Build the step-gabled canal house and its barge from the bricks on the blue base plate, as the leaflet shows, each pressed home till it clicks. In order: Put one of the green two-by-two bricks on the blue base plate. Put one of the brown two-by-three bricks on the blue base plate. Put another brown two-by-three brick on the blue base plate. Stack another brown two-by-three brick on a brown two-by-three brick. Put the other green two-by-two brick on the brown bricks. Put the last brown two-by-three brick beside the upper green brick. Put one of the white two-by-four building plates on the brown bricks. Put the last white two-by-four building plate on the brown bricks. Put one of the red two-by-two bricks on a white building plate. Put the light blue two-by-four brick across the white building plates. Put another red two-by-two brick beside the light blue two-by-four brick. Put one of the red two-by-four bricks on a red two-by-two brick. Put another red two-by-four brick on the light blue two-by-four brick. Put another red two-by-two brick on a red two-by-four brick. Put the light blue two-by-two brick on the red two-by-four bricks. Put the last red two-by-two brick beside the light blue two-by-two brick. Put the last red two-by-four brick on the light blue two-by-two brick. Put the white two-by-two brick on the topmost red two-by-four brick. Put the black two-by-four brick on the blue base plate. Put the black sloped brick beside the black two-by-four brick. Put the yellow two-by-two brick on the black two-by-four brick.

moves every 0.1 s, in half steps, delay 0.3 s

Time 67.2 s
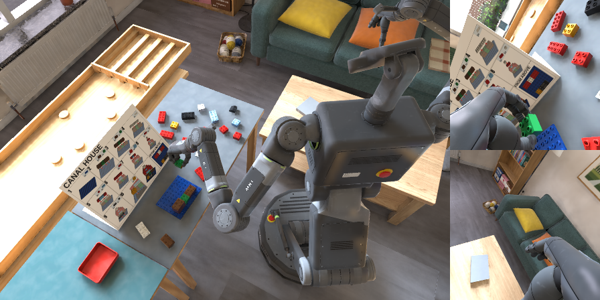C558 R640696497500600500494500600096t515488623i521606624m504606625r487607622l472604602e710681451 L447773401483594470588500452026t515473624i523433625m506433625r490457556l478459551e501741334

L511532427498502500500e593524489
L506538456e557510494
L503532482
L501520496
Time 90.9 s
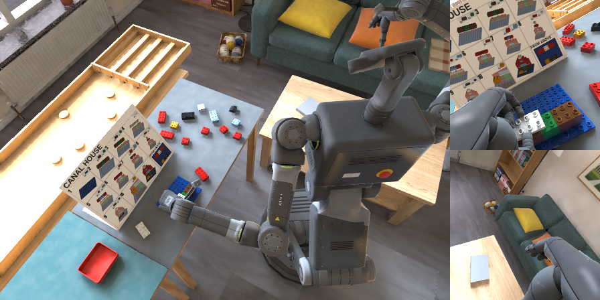C558 R640696497500600500494500600096t515488623i521606624m504606625r487607622l472604602e710682451 L446786366512597522585501448016t517475607i518432607m507455564r490457557l478459552e533742319

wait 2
L501500504500500498500
L501502506
L501504506
L501506504
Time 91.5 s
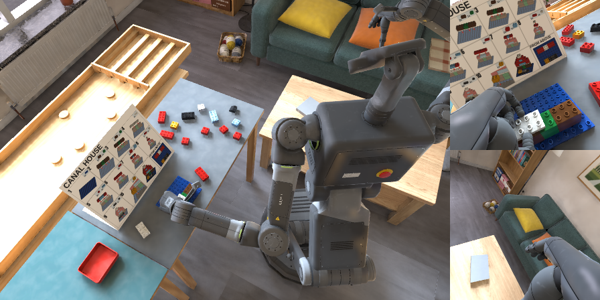C558 R640696497500600500494500600096t515488623i521606624m504606625r487607622l472604602e710682451 L446787366512597523585502448016t517475607i518432607m507455564r490457557l478459552e534743319

L502506502
L500506500
L500506500
L500506502
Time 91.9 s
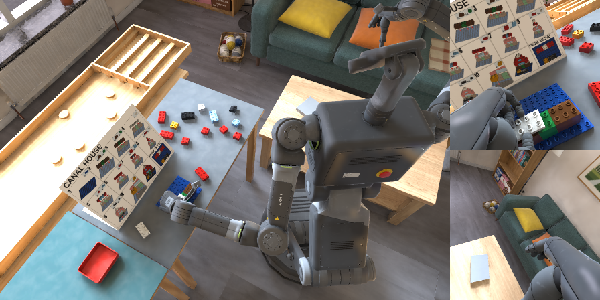C558 R640696497500600500494500600096t515488623i521606624m504606625r487607622l472604602e710682451 L446788367513596524585501448016t517475607i518432607m507455564r490457557l478459552e533743319

hold
hold
Lt501498499i500503499
L502498502t500499500i500501500
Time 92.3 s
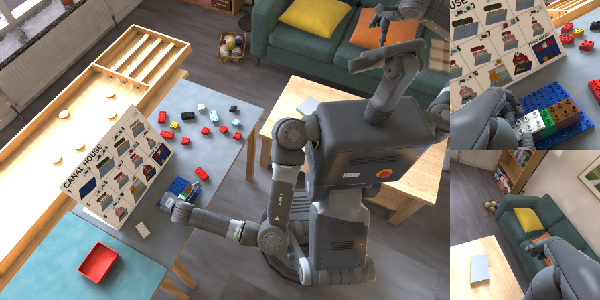C558 R640696497500600500494500600096t515488623i521606624m504606625r487607622l472604602e710682451 L446790367513596524585501448016t517475607i518432607m507455564r490457557l478459552e533744320

Lt500501500i500499500
L500496502t500502500
L500492502t500503500i500498500
L500488502498500502500t500504500i500496500m500500501r500500501l500500501
L502486502487500506500i499496500m500501505r500500503l500500503
L501488504474500514500m500501507r500500504
L499490506467500517500m500501507r500502506l501502505
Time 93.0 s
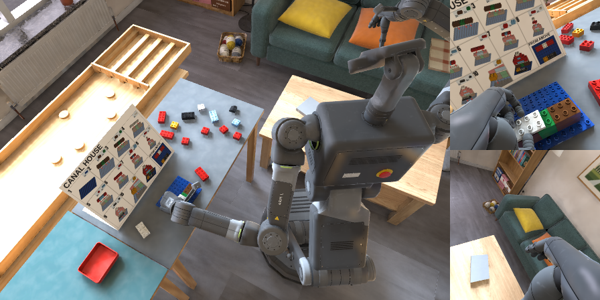C558 R640696497500600500494500600096t515488623i521606624m504606625r487607622l472604602e710682451 L446789367513596524585501448018t517476607i518431607m507455564r490457557l478459552e533744320

L499492506469500518500m500500505l500501503
L499494504480500511500m500500503r500501502
L500496502491500505500m500500502r500500502l500500502
Lr500500502
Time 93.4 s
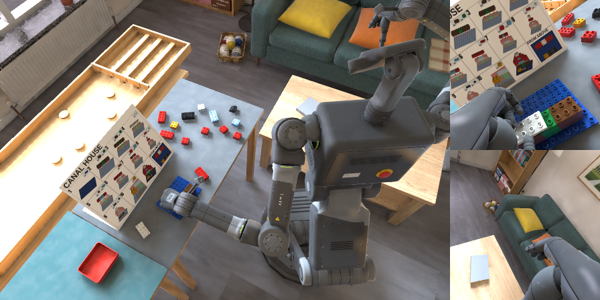C558 R640696497500600500494500600096t515488623i521606624m504606625r487607622l472604602e710682451 L446787367505599509585500448022t517479607i517427607m507457570r490458561l478459555e534742318

hold
L502500502t500497500i500503500l501501501
Lt501491500i501508500
L502502502t501488500i502512501
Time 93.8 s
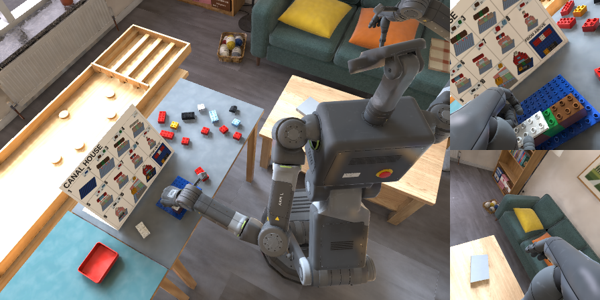C558 R640696497500600500494500600096t515488623i521606624m504606625r487607622l472604602e710682451 L445787367500600500585500448022t517479607i517427607m507457574r490459565l478460559e534742318

Li501511501
Lt500494500i500505500
Lt500496500i500503500
Lt500503499i501504498
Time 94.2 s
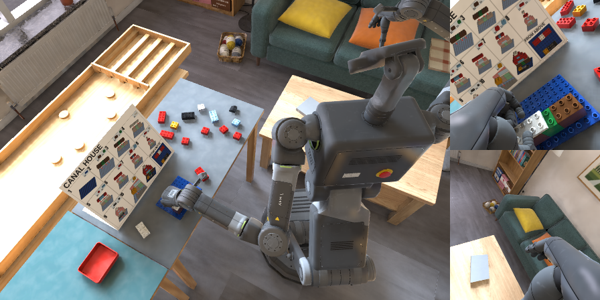C558 R640696497500600500494500600096t515488623i521606624m504606625r487607622l472604602e710682451 L445787367500600500585500448012t517472607i518434608m507457574r490459566l479461559e534742318

Lt500498496i502511495m500500498r500500498l500500498
Lt500501500i500501500m500500501r500500501l500500501
Lt500497499i500502499m499500500r500501500l500499500
Lt500499502i499494503m500500502r500500501l500500501
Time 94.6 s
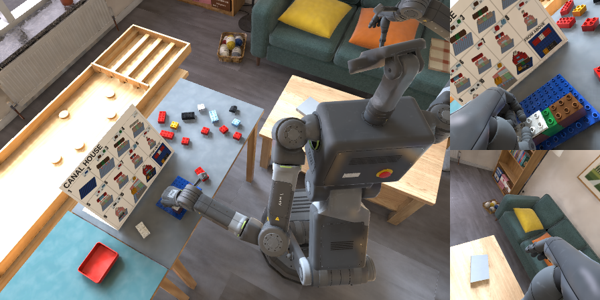C558 R640696497500600500494500600096t515488623i521606624m504606625r487607622l472604602e710682451 L445787367500600500585500448003t518467606i519442607m507457574r490459566l479461559e534742318

hold
hold
L500502500
L500508500
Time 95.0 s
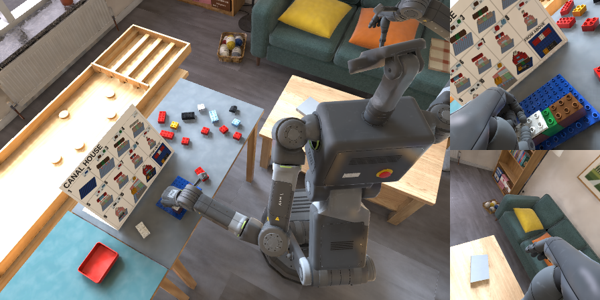C558 R640696497500600500494500600096t515488623i521606624m504606625r487607622l472604602e710682451 L445787367500600500585500448000t518465606i519444607m506457574r490460566l479461559e534742318

L500516502
L500526502
L500536502
L500542500
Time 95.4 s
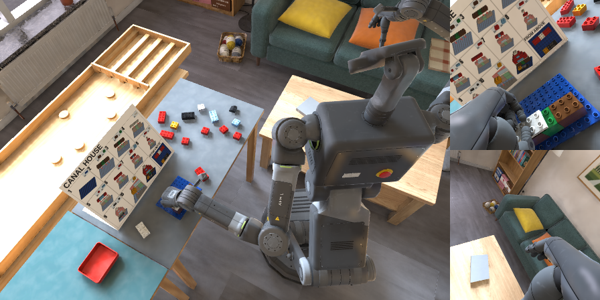C558 R640696497500600500494500600096t515488623i521606624m504606625r487607622l472604602e710682451 L445788367500600500585500448001t518465606i519442607m507457575r490460566l478461559e534742318

L500540500
L502534500t499500502i499499502m500500499
L502512500t500497501i500502501m500500497r500500498l501500498
L504492501t500493499i500505500r500500497
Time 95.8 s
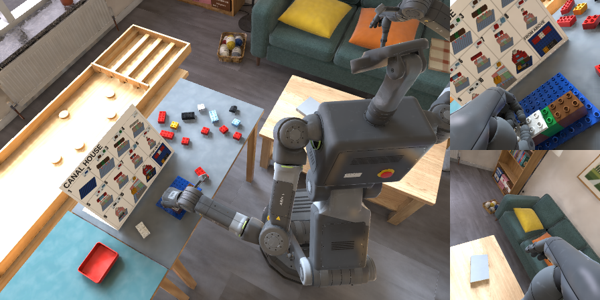C558 R641696497499600500494500600096t515488623i521606624m504606625r487607622l472604602e710682451 L445789367498600501585502448000t518464603i519442605m507457575r490460566l478461559e534743319

L504488503t501491498i501507499m500500497l501500497
L504488503t501494498m500500497r500500497l501500497
Lt499506503i499495503m499500502r500500502l500500502
Lm499500502r500500502l500500502
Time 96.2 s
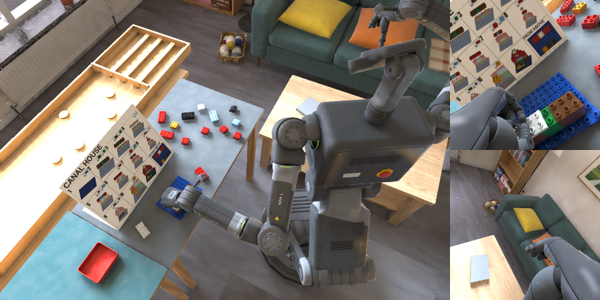C558 R639696498500600500494500600096t515488623i521606624m504606625r487607622l472604602e710682452 L445789367500600500585500448000t518459603i519445605m507457572r490460564l479461558e534743319

hold
Lm500500502r500500502l500500502
hold
L500492502t500506501i499495500l500500501
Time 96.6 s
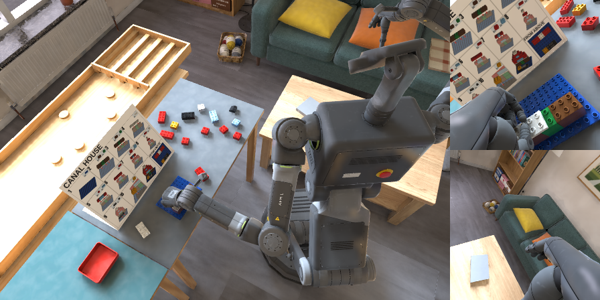C558 R640696497500600500494500600096t515488623i521606624m504606625r487607622l472604602e710682451 L445788367500600500585500448000t517463606i518442607m506457573r490460565l479461558e534742318

L502482502t500511501i499489500
L491480495500490500500t499516502i498485500
L472490482500476500500t499512501i499487500
L456498471500462500500t499509501i499493500
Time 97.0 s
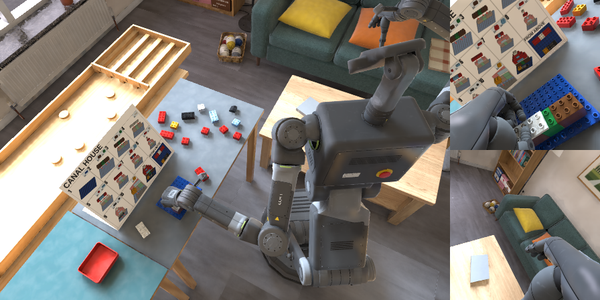C558 R640696497500600500494500600096t515488623i521606624m504606625r487607622l472604602e710682451 L445787367500600500585500448004t517467606i518439608m506457574r490460566l479461560e534742318

L444500466500450500500t500503499
L444500466500444500500
L446500466498440500500
L450502467498440500500
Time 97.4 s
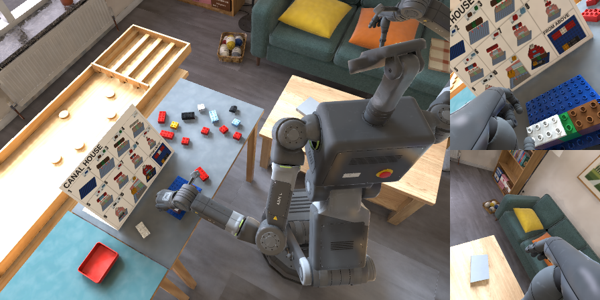C558 R640696497500600500494500600096t515488623i521606624m504606625r487607622l472604602e710682451 L440785363500600500592500462025t516481608i517425608m506457574r490460566l479461560e532743320

L450504468498440502500
L450504468498442502500
L448506466498442500500
L447510464498442500500
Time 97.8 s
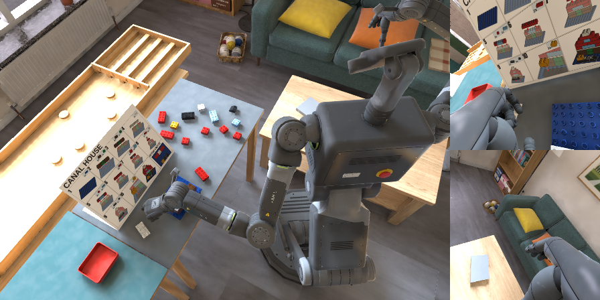C558 R640696497500600500494500600096t515488623i521606624m504606625r487607622l472604602e710682451 L428786355501600501600499507026t517482607i516424608m506457574r490460566l479461560e525749327

L445516464498442500500
L450524468498452502500
L461532476498466502500
L478526487498480502500
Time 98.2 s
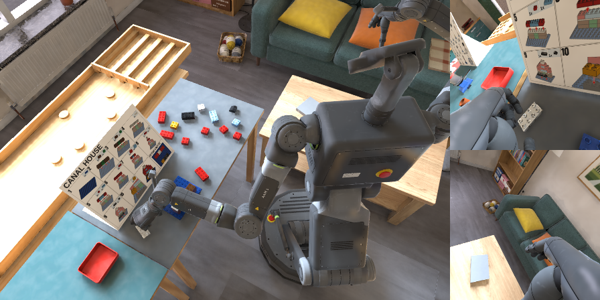C558 R640696497500600500494500600096t515488623i521606624m504606625r487607622l472604602e710682451 L417788347501600500588499547026t517482607i516424608m506457574r490460566l479461560e515752336

L493512495
L502500500500498500500
hold
hold
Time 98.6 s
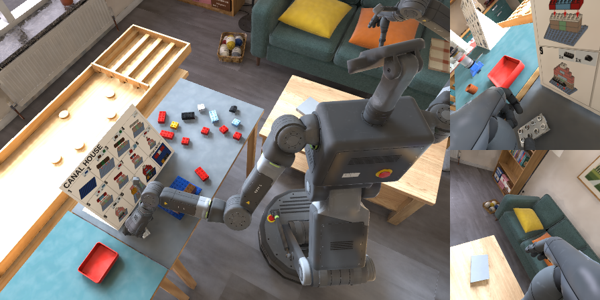C558 R640696497500600500494500600096t515488623i521606624m504606625r487607622l472604602e710682451 L409794343500600500576500565026t517482607i516424608m506457574r490460566l479461560e506753343

L500506502
L500518498
L502528498500498500500
L504532499
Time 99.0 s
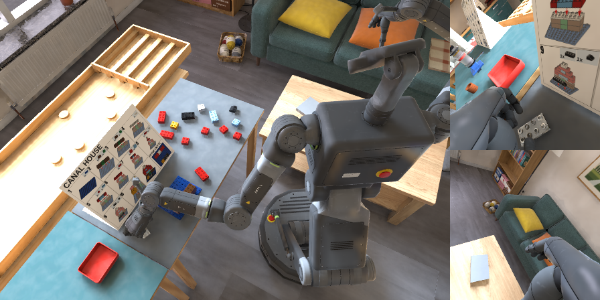C558 R640696497500600500494500600096t515488623i521606624m504606625r487607622l472604602e710682451 L410794343500600500576500565026t517482607i516424608m506457574r490460566l479461560e506753343

L504528501
L502520500
L502510502
L502504502
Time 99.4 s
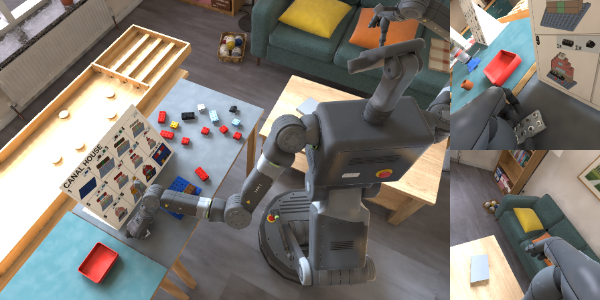C558 R640696497500600500494500600096t515488623i521606624m504606625r487607622l472604602e710682451 L410800342501600500575499566026t517482607i516424608m506457574r490460566l479461560e506754345

hold
hold
Lt500497500i500503501
Lt500495500i500505501
hold
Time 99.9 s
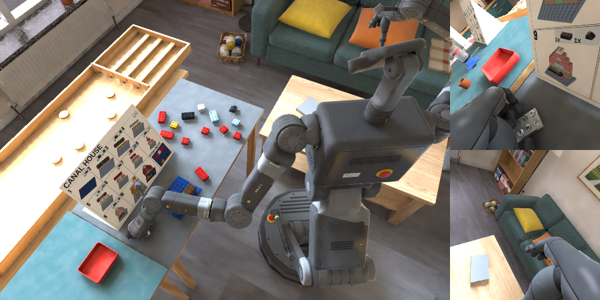C558 R640696497500600500494500600096t515488623i521606624m504606625r487607622l472604602e710682451 L410802342500600500575500566026t517482607i516425607m506457574r490460566l479461560e507754345

Li500505501
Li500505501
hold
Lt500504500i501505501
Lt500501500i500501500
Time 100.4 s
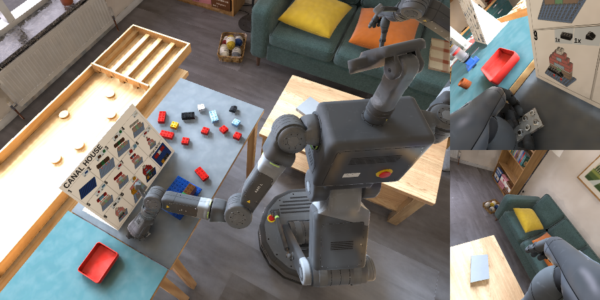C558 R640696497500600500494500600096t515488623i521606624m504606625r487607622l472604602e710682451 L410802342500600500575500566019t516477607i517429607m506457574r490460566l479461560e507755345

Lt500498499i500502499m500500499r500500499l500500499
Lt500494499i500503499m500500497r500500497l501500497
hold
Lm500500497r500500497
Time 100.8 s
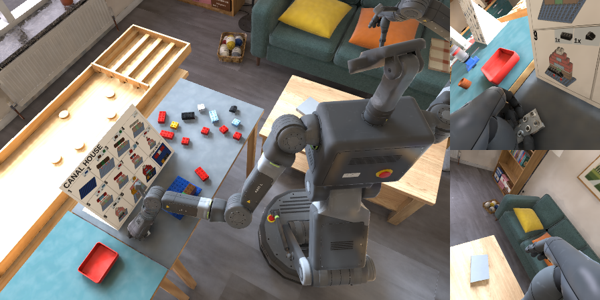C558 R640696497500600500494500600096t515488623i521606624m504606625r487607622l472604602e710682451 L410802342500600500575500566019t516479607i518434608m506457574r490460566l479461560e507754345

Lt501497499m500500497r500500497l500500497
Lm500500497
Lm500500497r500500497
L502500500m500500497r500500497l500499498
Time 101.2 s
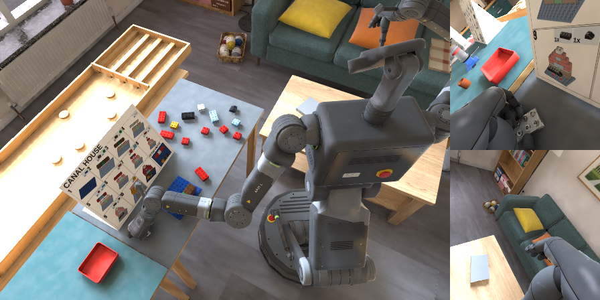C558 R640696497500600500494500600096t515488623i521606624m504606625r487607622l472604602e710682451 L410802342500600500575500566016t516476606i517433607m506457571r490460563l479461557e507755345

L502492500
L502486500m500500497r499499498
L500478502
L501472504t499498499i501505498m500499498r500498499l500499499
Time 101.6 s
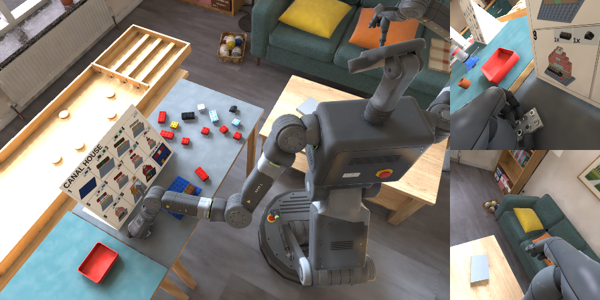C558 R640696497500600500494500600096t515488623i521606624m504606625r487607622l472604602e710682451 L410802342500600500575500566015t517475607i517433607m506457568r491460560l479461555e507755345

L507462509500504500500
L518456517500510500500
L538452532500524500500
L554454546500538500500e548500459
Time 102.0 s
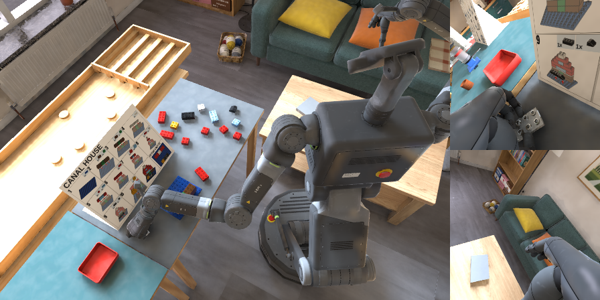C558 R640696497500600500494500600096t515488623i521606624m504606625r487607622l472604602e710682451 L410799342500600500575499566015t517475607i517433608m506456565r490459558l478460553e507754345

L563464554500548500500
L566472558500554500500
L563482556500556500500
L563486556500558500500
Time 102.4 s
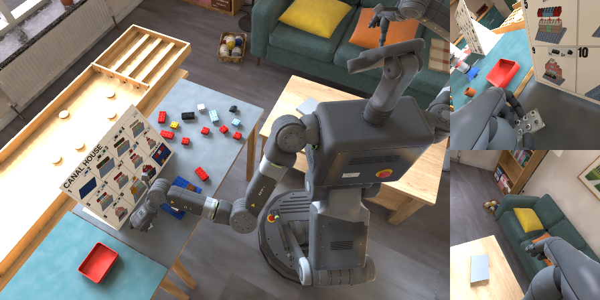C558 R640696497500600500494500600096t515488623i521606624m504606625r487607622l472604602e710682451 L416790348500600500585500553016t517475607i517433608m506456564r490458558l478459552e513754339

L561490555500558498500
L561490555500558498500
L561494555502556498500
L564494558502556500500
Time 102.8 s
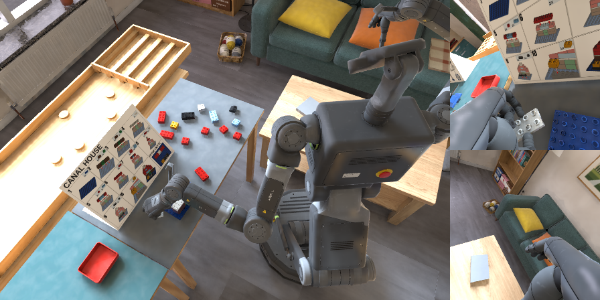C558 R640696497500600500494500600096t515488623i521606624m504606625r487607622l472604602e710682451 L429786359500600499598501517016t517475607i517433608m506456564r490458558l478459552e524753331

L566496558502556500500
L565496556500552500500
L554498548500540498500
L541500538502528498500
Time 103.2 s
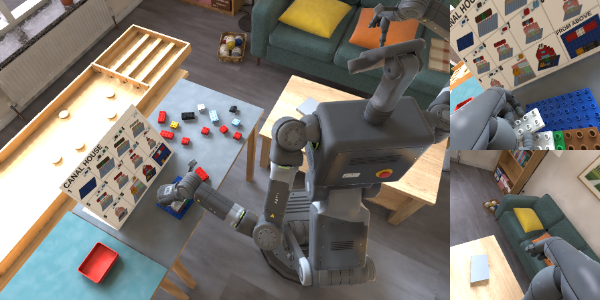C558 R640696497500600500494500600096t515488623i521606624m504606625r487607622l472604602e710682451 L442785370500600500597500478016t517475607i517433608m506456564r490458558l478459552e531749325

L523508522502514498500
L509512509
hold
L500502502500500500500
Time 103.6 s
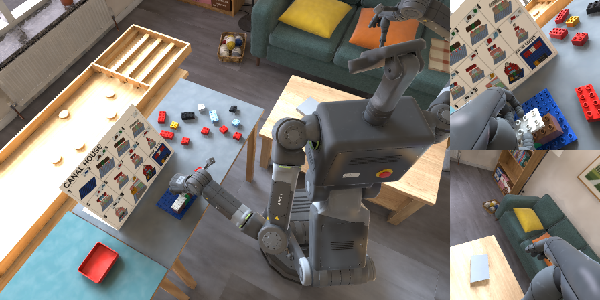C558 R640696497500600500494500600096t515488623i521606624m504606625r487607622l472604602e710682451 L452784379500600499588500452016t517475607i517433608m506456564r490458558l478459552e535745321

hold
hold
L502502500507502497500
L502504498513502496500
L502508498510500497500
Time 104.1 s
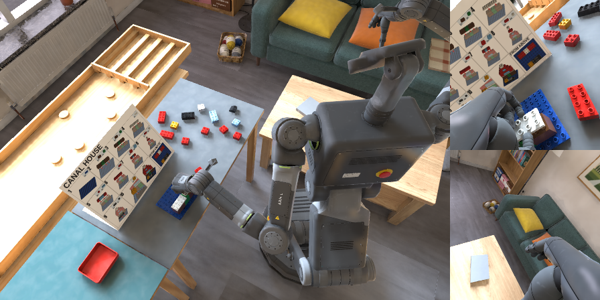C558 R640696497500600500494500600096t515488623i521606624m504606625r487607622l472604602e710682451 L454786381500600500586500448016t517475607i517433608m506456564r490458558l478459552e536746321

L500512500
L500510502
hold
hold
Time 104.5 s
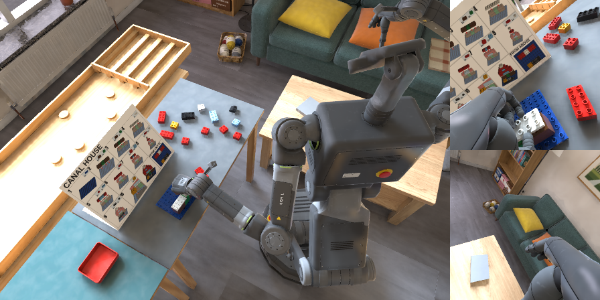C558 R640696497500600500494500600096t515488623i521606624m504606625r487607622l472604602e710682451 L454787380502600506585501448016t517475607i517433608m506456564r490458558l478459552e537745320

L502498502
hold
L502500502
L502502502
hold
L500500502
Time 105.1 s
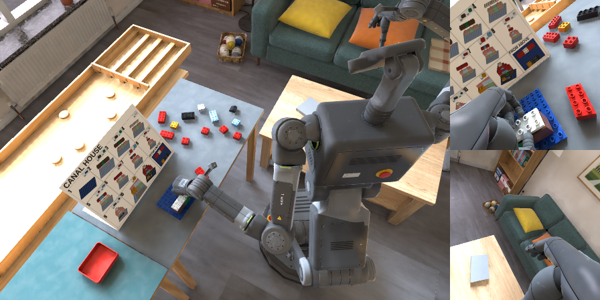C558 R640696497500600500494500600096t515488623i521606624m504606625r487607622l472604602e710682451 L454789380502600506585502448016t517475607i517433608m506456564r490458558l478459552e538746321

L500502502
L500506502
L500504500
Lt499499499
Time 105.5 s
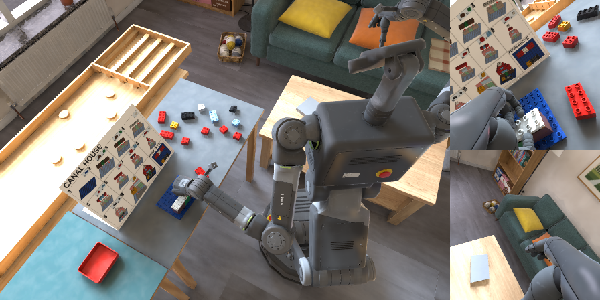C558 R640696497500600500494500600096t515488623i521606624m504606625r487607622l472604602e710682451 L455789380502600506585502448016t517475607i517433608m506456564r490458558l478459552e538746321

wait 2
L500496502
L500494502
L498492502
hold
